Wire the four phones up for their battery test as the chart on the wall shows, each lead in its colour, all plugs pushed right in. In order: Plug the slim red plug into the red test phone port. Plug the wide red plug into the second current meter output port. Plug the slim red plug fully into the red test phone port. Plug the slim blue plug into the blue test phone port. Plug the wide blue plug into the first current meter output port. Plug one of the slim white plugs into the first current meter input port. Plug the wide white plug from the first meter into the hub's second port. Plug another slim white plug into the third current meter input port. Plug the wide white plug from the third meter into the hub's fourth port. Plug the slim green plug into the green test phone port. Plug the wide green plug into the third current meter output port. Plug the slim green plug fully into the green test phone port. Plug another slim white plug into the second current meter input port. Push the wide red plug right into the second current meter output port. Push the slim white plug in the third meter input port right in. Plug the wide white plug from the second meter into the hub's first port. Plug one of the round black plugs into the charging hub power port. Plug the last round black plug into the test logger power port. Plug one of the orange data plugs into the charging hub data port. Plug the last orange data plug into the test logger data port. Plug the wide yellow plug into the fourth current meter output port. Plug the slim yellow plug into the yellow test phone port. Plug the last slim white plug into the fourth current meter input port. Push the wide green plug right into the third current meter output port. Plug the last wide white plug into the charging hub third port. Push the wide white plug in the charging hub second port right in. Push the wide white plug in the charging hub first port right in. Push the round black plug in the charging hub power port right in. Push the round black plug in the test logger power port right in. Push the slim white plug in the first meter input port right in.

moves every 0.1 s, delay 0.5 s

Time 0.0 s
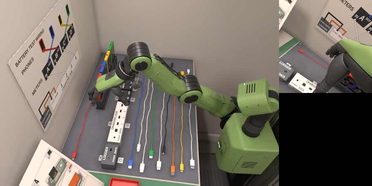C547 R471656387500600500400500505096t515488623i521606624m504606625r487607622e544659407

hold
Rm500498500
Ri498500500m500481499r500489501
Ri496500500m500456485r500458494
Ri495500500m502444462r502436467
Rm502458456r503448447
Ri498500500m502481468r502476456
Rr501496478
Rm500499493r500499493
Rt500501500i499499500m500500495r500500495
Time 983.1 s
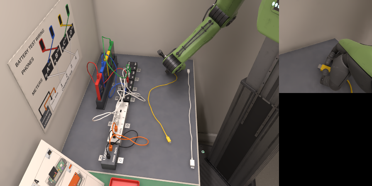C547 R540706489472588538581500559004t516533607i518559609m506544566r490542558e583617473

hold
hold
Rt500503498i501496498
R500500500t500501499i500499499
Rt500499500i500501500
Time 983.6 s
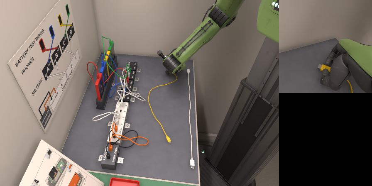C547 R540707489473589537580499560004t516533607i518559609m506544566r490542558e583618473

Rt500497501i500502500
Rt500495502i500504500
Rt500496500i499504500
Rt500499499
Rt501501499i500502500m500499504r500499503
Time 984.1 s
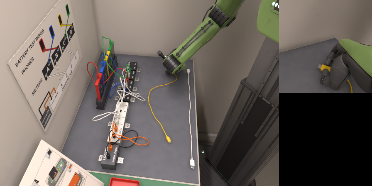C547 R540707489473589537580499560004t516533607i518559609m506544566r490542558e583618473

Rt501501499i500501499m500500506r500499505
R501501499501502501500m500500506r500499505
R501502499502505502500m500500505r500499505
R501503498502506502500
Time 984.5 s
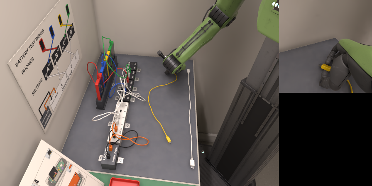C547 R540707489473589537580500560011t516528608i518563609m506544566r490542558e583618473

R501503498502505501500
R501503498501504501500
R500503499
R501503500500501500500
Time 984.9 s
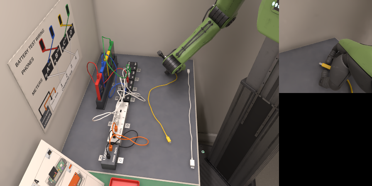C547 R540707489473588538581500558010t517529607i518565608m506544572r490541563e583618473

R500503500500501500500
hold
hold
hold
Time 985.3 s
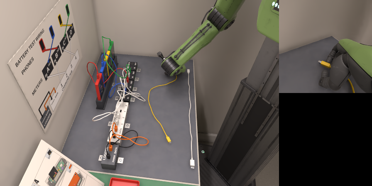C547 R541709488474587542585500552010t517529606i517565608m506543574r490540566e581619470

Rm499500501
R500501501499499500500i500499500
R500498501499497499500t501500501
R501496502498495499500
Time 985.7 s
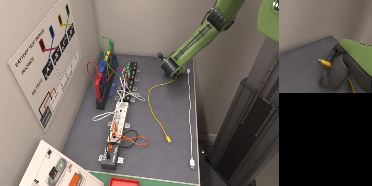C547 R541709488474587543586500552010t517529606i518565608m506544573r490540566e581620470

R501494502499495499500m500500501
R501493501499496499500
R501493500500497499500
R500494500500498499500
Rt499500499
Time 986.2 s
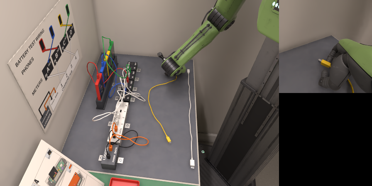C547 R541709488474587541585500553010t517529606i518565608m506543574r490540566e581620470

hold
hold
R499501500
R497502499
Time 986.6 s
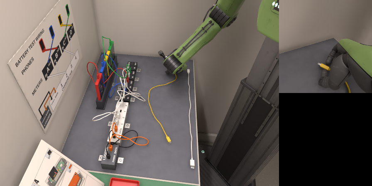C547 R541706488473588538581500558009t518529607i518564608m506543574r490540566e583617473

R495502498
R495501498500501500500
R495501498
R495500497
R495500497
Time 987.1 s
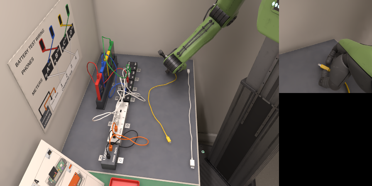C547 R541706488473588538581499559009t517529606i518564608m506543574r490540566e583617473

R495501498
R495502498
R496501498
R498499499
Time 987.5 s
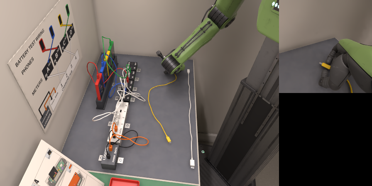C547 R539707488473588538581499558009t517529606i518564608m506543574r490540566e582618472

R500497500
R504496502
R507496503500499500500
R509497504
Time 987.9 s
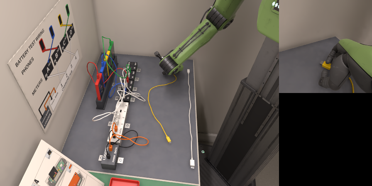C547 R537707487473588538581499558009t517529606i518564608m506543574r490540566e580619471

R508498503
R505499502
hold
R500500500500500500500
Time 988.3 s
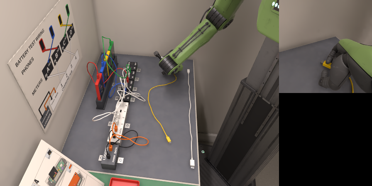C547 R537706487473588538581499558009t517529606i518564608m506543574r490540566e580619471

hold
R501500500500500501500
R503500501499501504500
R505501502497501508500
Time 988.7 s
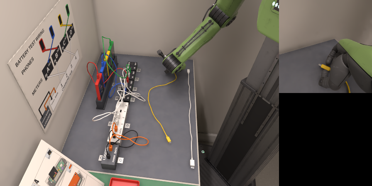C547 R540705488473588538581499559009t517529606i518564608m506543574r490540566e583617473

R506503502495500510500
R504505501494499510500
R502506501494499508500
R501505500496499506500
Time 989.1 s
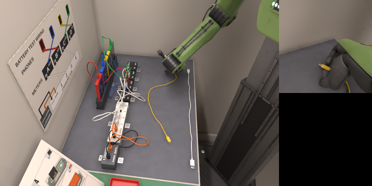C547 R540705488472588538581500559009t517529606i518564608m506543574r490540566e583617473

R500504499497500504500
R500503499498500503500
hold
hold
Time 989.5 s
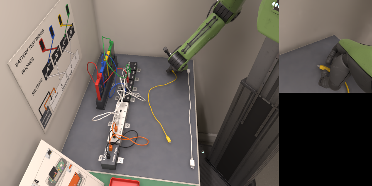C547 R541706489461586533580514558009t517529606i518564608m506543574r490540566e588614477

R500502500
Rt500501500i499501500
hold
Rt500500501i500497500
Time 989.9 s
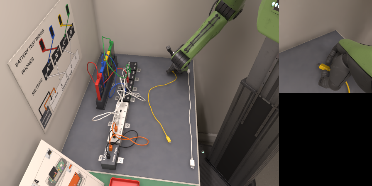C547 R541708488455585529579522558009t517529606i518564608m506543574r490540566e589612478

R500501500t500499500i500496501
hold
Ri501495500
Ri501494500
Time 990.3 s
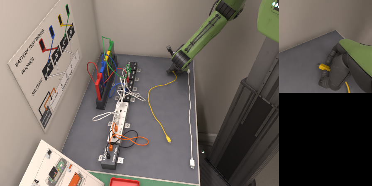C547 R541708488455585528578522558009t517529606i518564607m506543575r490540566e590612478

hold
Ri500495500
Rt500502499i500498498m500500499
Rt500504499i500497498m501500497r500500498
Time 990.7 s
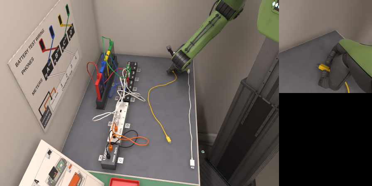C547 R542708489455585529578522558009t518528606i518562608m506543575r490540566e590612478

Rr500500497
Rm500500497
Rm500500497r500500497
Rm500500497r500500497
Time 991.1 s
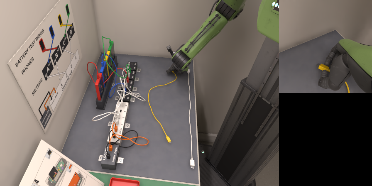C547 R542708488455585528578522558007t518528606i519558609m506543575r490540566e590612478

hold
R500501500502501497500m500500497r500501498
R499501500505502493500
R499501499506503491500
